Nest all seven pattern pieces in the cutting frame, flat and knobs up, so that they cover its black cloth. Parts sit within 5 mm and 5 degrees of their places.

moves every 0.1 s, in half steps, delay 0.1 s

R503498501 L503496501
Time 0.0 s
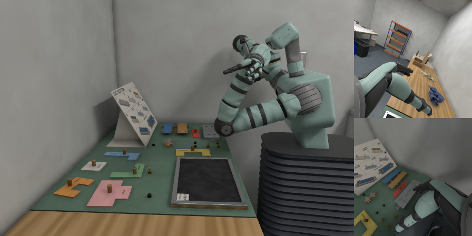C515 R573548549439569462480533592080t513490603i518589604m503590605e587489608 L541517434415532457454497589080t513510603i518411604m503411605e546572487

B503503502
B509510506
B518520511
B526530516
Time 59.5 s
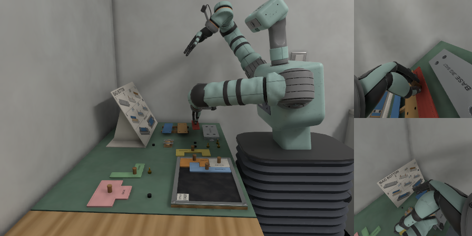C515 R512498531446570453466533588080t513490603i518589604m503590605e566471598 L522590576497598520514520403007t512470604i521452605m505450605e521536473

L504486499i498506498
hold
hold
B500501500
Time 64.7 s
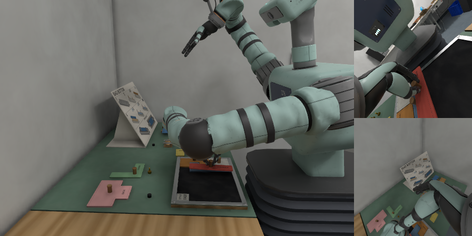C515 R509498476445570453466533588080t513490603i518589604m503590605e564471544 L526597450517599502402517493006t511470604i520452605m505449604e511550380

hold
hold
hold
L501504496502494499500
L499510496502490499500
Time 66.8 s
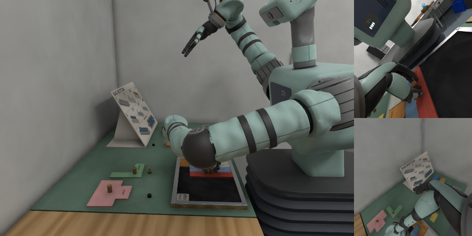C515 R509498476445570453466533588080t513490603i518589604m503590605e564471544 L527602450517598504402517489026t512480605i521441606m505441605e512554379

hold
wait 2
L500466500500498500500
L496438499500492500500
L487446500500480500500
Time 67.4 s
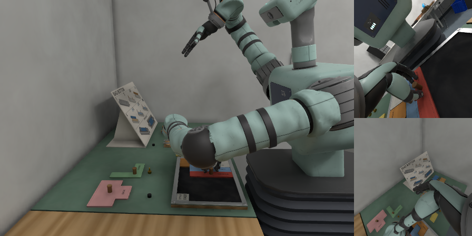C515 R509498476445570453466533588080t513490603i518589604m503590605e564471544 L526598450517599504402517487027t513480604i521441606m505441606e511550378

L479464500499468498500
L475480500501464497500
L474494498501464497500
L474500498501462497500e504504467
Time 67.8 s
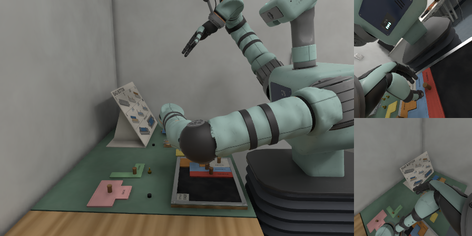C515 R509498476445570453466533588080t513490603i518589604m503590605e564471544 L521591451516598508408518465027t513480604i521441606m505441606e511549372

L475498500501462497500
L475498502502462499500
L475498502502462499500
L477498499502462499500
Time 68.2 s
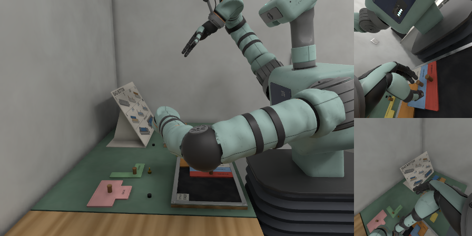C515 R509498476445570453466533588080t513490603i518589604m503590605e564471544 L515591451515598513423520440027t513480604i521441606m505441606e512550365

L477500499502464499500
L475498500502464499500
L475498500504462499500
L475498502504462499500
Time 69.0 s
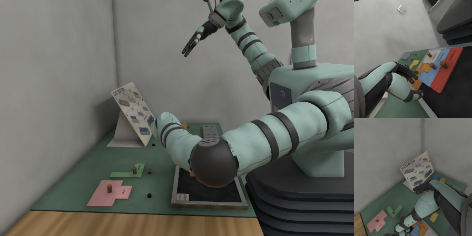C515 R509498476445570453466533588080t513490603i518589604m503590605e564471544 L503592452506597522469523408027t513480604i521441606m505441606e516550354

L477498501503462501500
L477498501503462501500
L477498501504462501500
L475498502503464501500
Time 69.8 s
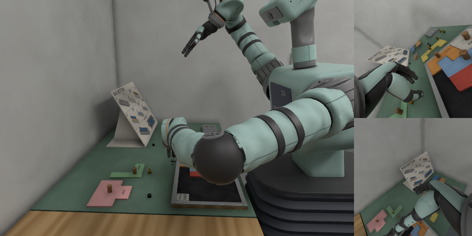C515 R509498476445570453466533588080t513490603i518589604m503590605e564471544 L491593453493596526524527407027t513480604i521441606m505441606e517548350

L475500502503462501500
L475498502503462501500
L475498502501462502500
L476498504501462504500
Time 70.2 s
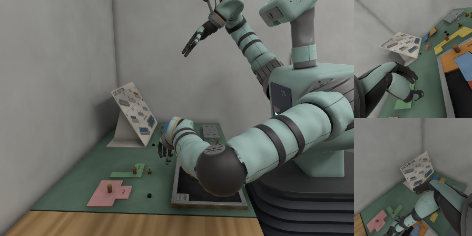C515 R509498476445570453466533588080t513490603i518589604m503590605e564471544 L485593454486596524549528418027t513480604i521441606m505441606e519556353

L476498504501460504500
L475500502501460502500
L475500502501462502500
L477500501501462502500
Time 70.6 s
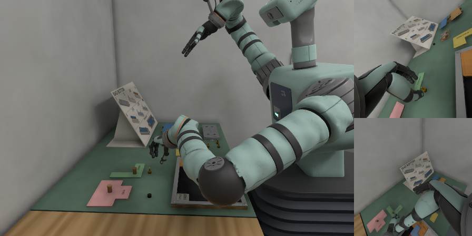C515 R509498476445570453466533588080t513490603i518589604m503590605e564471544 L479593455478595520571530436027t513480604i521441606m505441606e520564359

L478498503501462504500
L476500504499462504500
L476500504499462503500
L476498504501462502500
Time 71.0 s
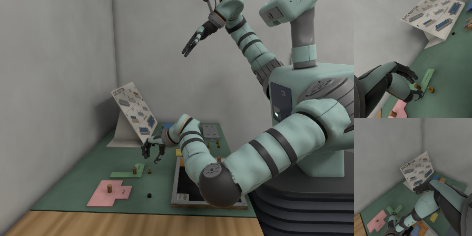C515 R509498476445570453466533588080t513490603i518589604m503590605e564471544 L473593455471595514585532459027t513480604i521441606m505441606e521570368

L476500504499462503500
L475500502499462503500
L477500501499462503500e503508556
L478500503499462503500
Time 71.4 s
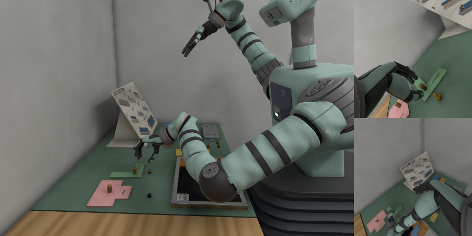C515 R509498476445570453466533588080t513490603i518589604m503590605e564471544 L466593456467594506593533485027t513480604i521441606m505441606e522573380

L478498503499464503500
L480498502499468503500
L486498502499474503500
L494500500498486501500
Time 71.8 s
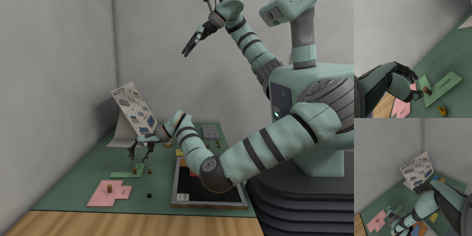C515 R509498476445570453466533588080t513490603i518589604m503590605e564471544 L461593457466594497593535510027t513480604i521441606m505441606e524574392

hold
hold
L499514496
L494530496
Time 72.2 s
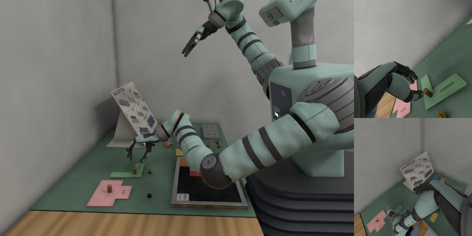C515 R509498476445570453466533588080t513490603i518589604m503590605e564471544 L460594457466594495593535513027t513480604i521441606m505441606e524574392

L494534496
L499532496e498500494
L501524497
L499516498
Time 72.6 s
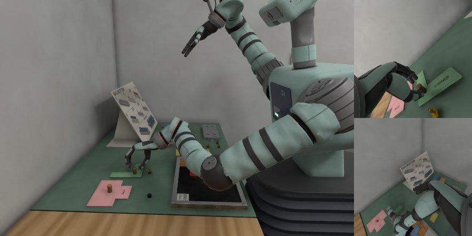C515 R509498476445570453466533588080t513490603i518589604m503590605e564471544 L459602456466594495593535513027t513480604i521441606m505441606e524575391

L499508498
hold
hold
Lt500496500i499504500m500503500
Lt500494500i499506500m500506500
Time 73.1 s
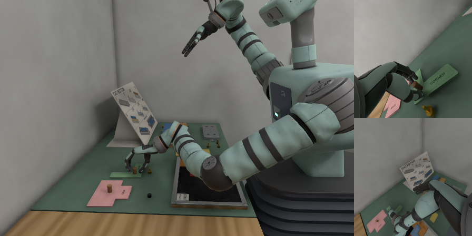C515 R509498476445570453466533588080t513490603i518589604m503590605e564471544 L459604456466594495593535513027t513480604i521441606m505441606e524575392

Li500506500
Lt500495500i500506500m500506500
Lt500496500i500506500m500506500
Lt500496500i500506500m500506500
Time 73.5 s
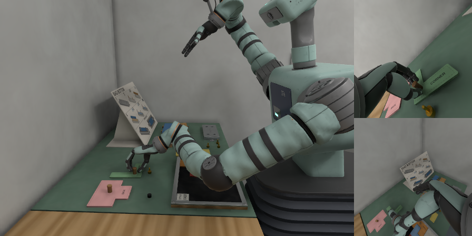C515 R509498476445570453466533588080t513490603i518589604m503590605e564471544 L459604456466594495593535513014t513474604i520448606m505447606e524575392

Lt500498500i500507499m500506499
Lt500497499i500502499m500502499
Lt501493498i499503499m500502498
Lt501488496i499504498m500503497
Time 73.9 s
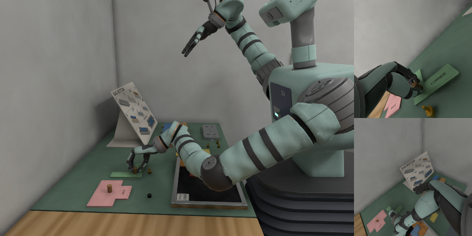C515 R509498476445570453466533588080t513490603i518589604m503590605e564471544 L459604456466594495593535513009t513473605i521452606m506451606e524575392

L503494497m499504497
L503482497502500499500i499506498m499506498
L502468499501500497500
L500456500501500496500m500505499
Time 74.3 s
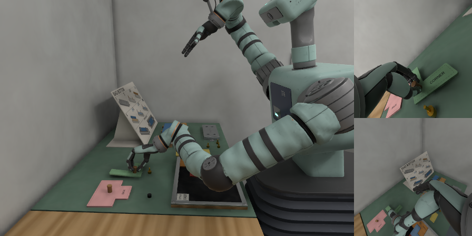C515 R509498476445570453466533588080t513490603i518589604m503590605e564471544 L459602456466594496593534513006t513471604i521452605m505451605e524575392

L501452497501500496500t501490497
L503468497501500496500
L502486499
L502494499
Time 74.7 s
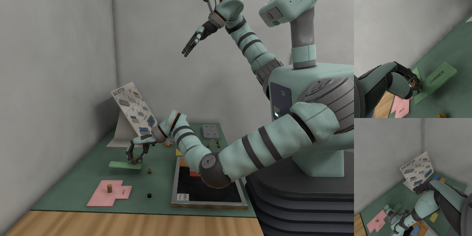C515 R509498476445570453466533588080t513490603i518589604m503590605e564471544 L459595456470595496594531513006t513471604i521452605m505452605e523573393

hold
L503494497
L509474495500506500500e492490488
L517456494500516500500
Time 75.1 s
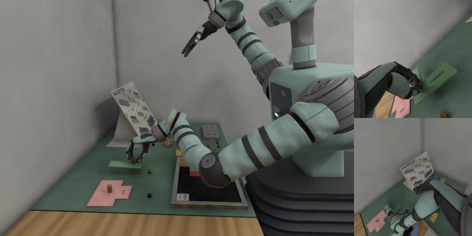C515 R509498476445570453466533588080t513490603i518589604m503590605e564471544 L459594456470595496594530512006t513471604i521452605m505452605e523573391

L527464491500526500500
L536482486499534498500
L537494486499536498500
L537498486499536498500
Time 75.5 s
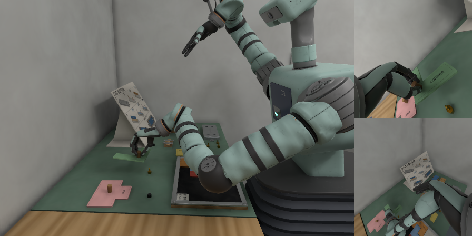C515 R509498476445570453466533588080t513490603i518589604m503590605e564471544 L465588454470595502595530492006t513471604i521452605m505452605e522573380

L537498486499538498500e496490436
L538498488497538497500
L538498488497538497500
L538498488499538498500
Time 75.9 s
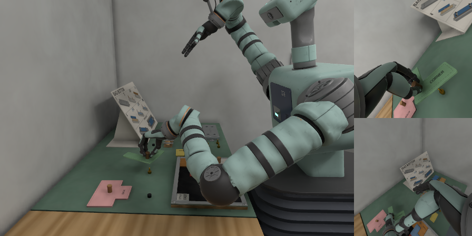C515 R509498476445570453466533588080t513490603i518589604m503590605e564471544 L473588452472596509589529465006t513471604i521452605m505452605e522571367

L538498488499538498500
L538498488499538496500
L538498488499538496500
L538498488499538498500
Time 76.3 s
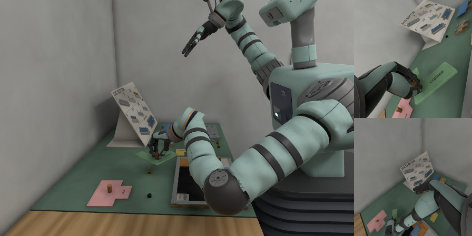C515 R509498476445570453466533588080t513490603i518589604m503590605e564471544 L482588450477596515576527441006t513471604i521452605m505452605e523568356

L538498488499538498500
L536498488497538499500
L536498488497540499500
L536498488497538499500
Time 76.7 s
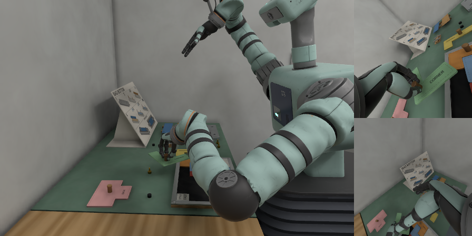C515 R509498476445570453466533588080t513490603i518589604m503590605e564471544 L490588447482597519555526421006t513471604i521452605m505452605e524563348

L536498488497538499500
L536496488499538498500
L537496490499538498500
L537500490497538499500
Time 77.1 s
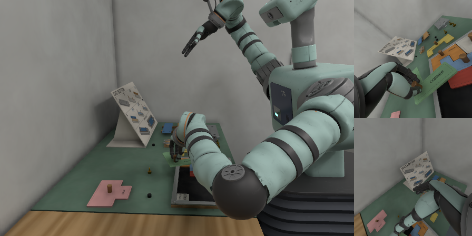C515 R509498476445570453466533588080t513490603i518589604m503590605e564471544 L498588445489597522531524408006t513471604i521452605m505452605e525557342

L535516491497536499500
L531534492497530499500
L519544494500520500500
L510544497500510500500
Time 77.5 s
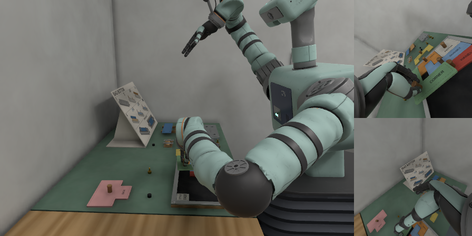C515 R509498476445570453466533588080t513490603i518589604m503590605e564471544 L505593443494597522507523403006t513471604i521452605m505452605e526557340

L504526499
L502508499
hold
hold
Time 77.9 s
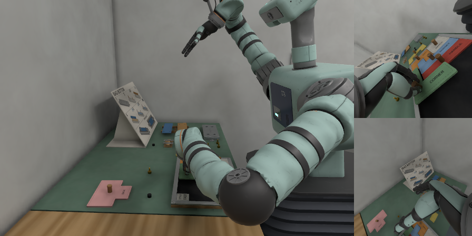C515 R509498476445570453466533588080t513490603i518589604m503590605e564471544 L505599443495597523505523403006t513471604i521452605m505452605e527559340

hold
hold
L503496501
L501496502
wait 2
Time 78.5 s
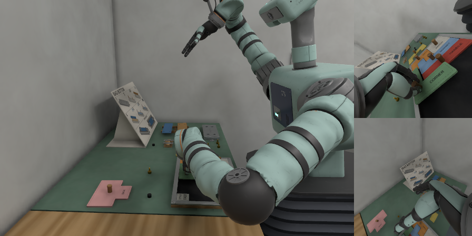C515 R509498476445570453466533588080t513490603i518589604m503590605e564471544 L505599443495597523505523403006t513471604i521452605m505452605e527559341

Lt500490497i498506498
hold
L502500499
L504506499500502500500
L504510499
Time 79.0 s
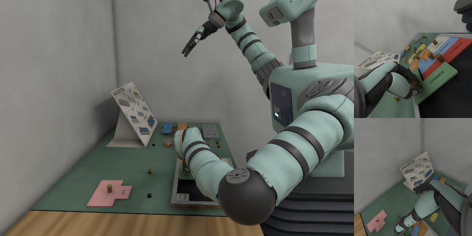C515 R509498476445570453466533588080t513490603i518589604m503590605e564471544 L505600443495597523504523403006t513471604i520453605m505452605e527560341

L502508499
L500504500
L498500501
L498500501
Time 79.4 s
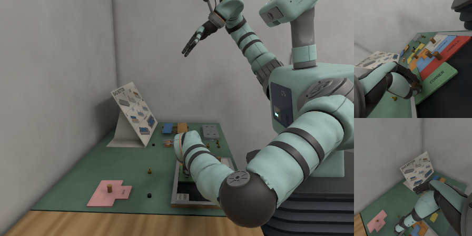C515 R509498476445570453466533588080t513490603i518589604m503590605e564471544 L505601443495597523504523403006t512471604i520453605m505452605e527561341

L498500501
L500500500
L504502501
L505502503
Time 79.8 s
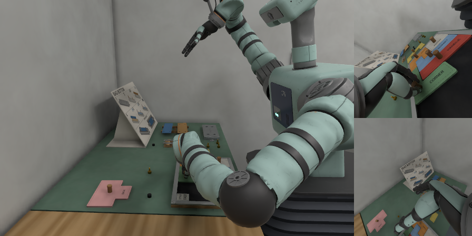C515 R509498476445570453466533588080t513490603i518589604m503590605e564471544 L505602443495597523504523403006t513471604i520453605m505452605e527561341

L504500505499502498500t500491497i499505498m500503498
L502500506t500496499i499502499m500502499
L501500504500500500500t501500500i500499500m500500501
Lt500501500m500499500
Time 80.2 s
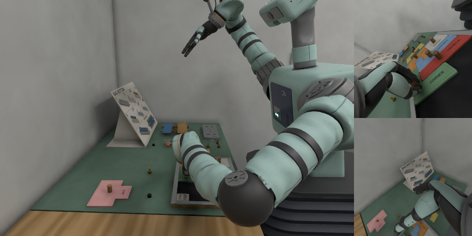C515 R509498476445570453466533588080t513490603i518589604m503590605e564471544 L505602444496597522503523403008t512472604i520452605m505451605e527561342

Lt500502500i500498500m500498500
Lt500502500i500498500m500498499
Lt500502500i500497500m500497500
Lt500508500i500491500m500491500
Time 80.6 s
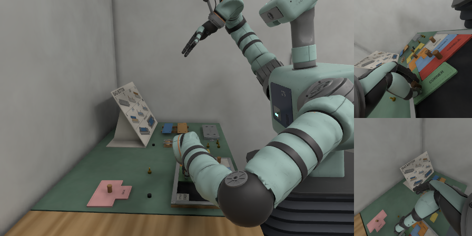C515 R509498476445570453466533588080t513490603i518589604m503590605e564471544 L505603444496597522503523403012t512474604i520450605m505449605e527561342

Lm500492500
Lt500508500i500493500
Lt500506500
Lt501505500
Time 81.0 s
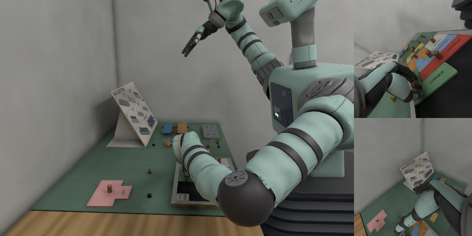C515 R509498476445570453466533588080t513490603i518589604m503590605e564471544 L505602444496597522503523403026t512480604i520441605m505441605e527561342

L502498499t501505500
Lt501504501
hold
Lt500503501
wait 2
L497470497500498500500
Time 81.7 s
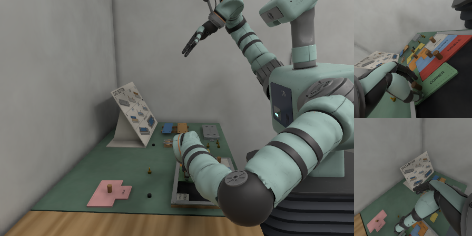C515 R509498476445570453466533588080t513490603i518589604m503590605e564471544 L505602444496597522503522403029t513482604i520441605m505441605e527561342

L485444492502494499500
L457446484504482501500t500498500
L431464474504472501500t500496500
L416482468506466500500
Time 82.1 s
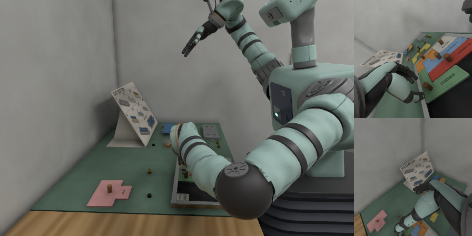C515 R509498476445570453466533588080t513490603i518589604m503590605e564471544 L498593441494597524513524404030t513484605i520441605m505441605e526555339

L409496466506464500500
L407502467506464500500
L408502469505464503500
L410502468505462503500
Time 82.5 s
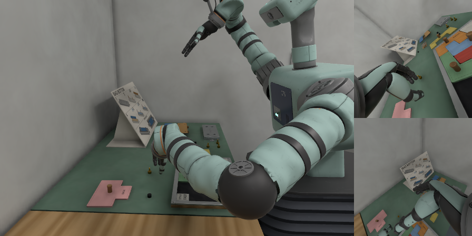C515 R509498476445570453466533588080t513490603i518589604m503590605e564471544 L477592434488596526538528412027t513481605i520441605m505441605e526556339

L409502466505462503500
L409502466506462504500
L412502469506464504500
L424502474504470505500
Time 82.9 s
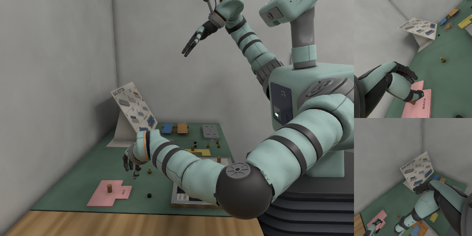C515 R509498476445570453466533588080t513490603i518589604m503590605e564471544 L456593427480595525560532427027t513481605i520441605m505441605e525558343

L443500481502476506500
L469498489501484504500
L492498496
hold
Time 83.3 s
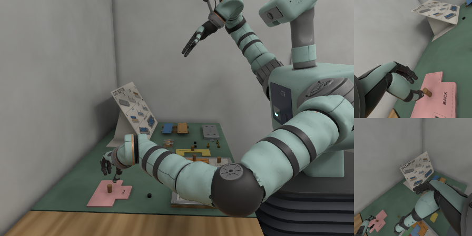C515 R508498476445570453466533588080t513490603i518589604m503590605e564471544 L445594423474594524570535437027t513481605i520441605m505441605e524559345

hold
L497514505
L494530508
L496534506
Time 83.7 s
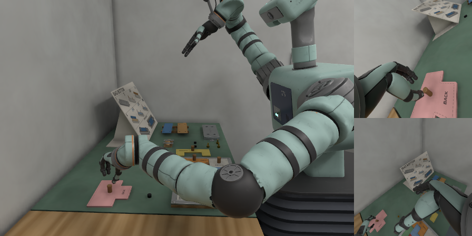C515 R509498476445570453466533588080t513490603i518589604m503590605e564471544 L445596424474594523570535437027t513481605i520441605m505441605e524561347

L499532503
L501524502
L501516502
L503508501
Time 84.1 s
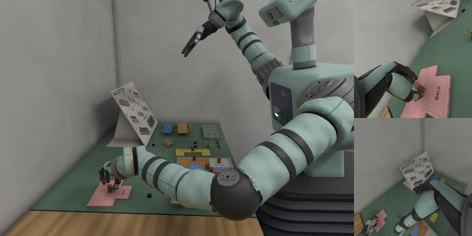C515 R509498476445570453466533588080t513490603i518589604m503590605e564471544 L444603425474594523570535437027t513481605i520441605m505441605e524564349

hold
hold
Lt500497500i500503500m500503500
Lt500495500i500505500m500505500
Lt500495500i500505500
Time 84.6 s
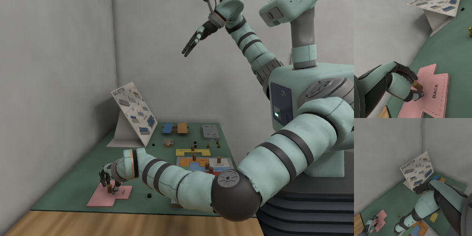C515 R509498476445570453466533588080t513490603i518589604m503590605e564471544 L444604425474594523570535437022t513478605i520443605m505443605e524564349

Lt500495500i500505500m500505500
Lt500495500i500505500m500505500
Lt500495500i500505500m500505500
L502496499t500495500i500506500m500505500
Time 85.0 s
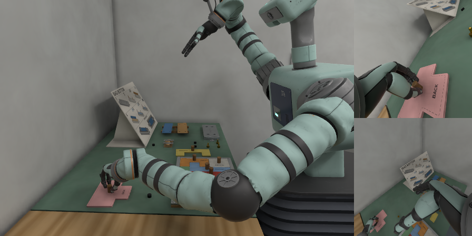C515 R509498476445570453466533588080t513490603i518589604m503590605e564471544 L444604425474594523570535437012t513473605i520449606m505449605e524564349

Lt500499500i500501500m500501500
Lt500495498i499502499m500502499
Lt501490497i499504498m500503498
L502494499t501488496i499505498m500505497
L503482501497500499500i499505498
